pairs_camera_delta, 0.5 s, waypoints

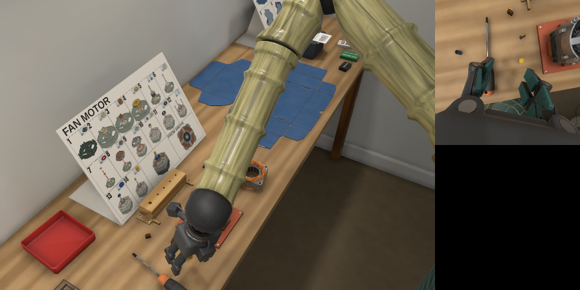R -67 252 969, -22 58 78, 84 -29 45, 62. Camera 921, 0 -74 -68

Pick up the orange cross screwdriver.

position x=-8 y=+39 z=-42 rotation rx=+22.1 ry=-19.8 rz=-0.4
